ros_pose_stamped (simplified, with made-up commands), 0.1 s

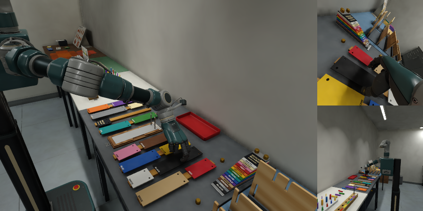R 510 -555 54, 0 -2 -100, 1 -100 2, 63, tips 15 8 124, 24 85 125, 6 86 125, -10 41 66, -21 39 60. Base. Camera 119 -1028 598, 47 75 -47, 85 -53 0
pose: {position: {x: 0.5097, y: -0.5548, z: 0.0536}, orientation: {x: 1.000, y: 0.004, z: -0.002, w: 0.008}}
gripper: {position: 0.0627}
thumb: {thumb_x: 0.0152, thumb_y: 0.0079, thumb_z: 0.1243}
index: {index_x: 0.0241, index_y: 0.0852, index_z: 0.1254}
middle: {middle_x: 0.0062, middle_y: 0.0860, middle_z: 0.1252}
ring: {ring_x: -0.0096, ring_y: 0.0407, ring_z: 0.0659}
little: {little_x: -0.0210, little_y: 0.0393, little_z: 0.0598}
base: {forward: 0.0000, left: 0.0000, turn_left: 0.000}

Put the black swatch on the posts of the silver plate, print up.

pose: {position: {x: 0.5123, y: -0.5609, z: 0.0495}, orientation: {x: 1.000, y: 0.005, z: 0.000, w: 0.010}}
gripper: {position: 0.0624}
thumb: {thumb_x: 0.0154, thumb_y: 0.0079, thumb_z: 0.1243}
index: {index_x: 0.0240, index_y: 0.0843, index_z: 0.1254}
middle: {middle_x: 0.0062, middle_y: 0.0859, middle_z: 0.1253}
little: {little_x: -0.0208, little_y: 0.0393, little_z: 0.0600}
